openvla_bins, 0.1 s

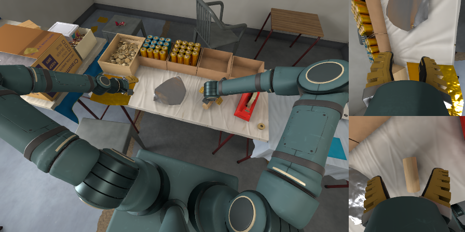R 203 -112 812, 21 0 98, 80 58 -17, 80. L -225 -163 788, 46 -16 87, -45 81 38, 53. Camera 743, 0 -47 -88

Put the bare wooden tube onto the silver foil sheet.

129 133 137 128 128 129 190 128 128 128 128 128 128 152
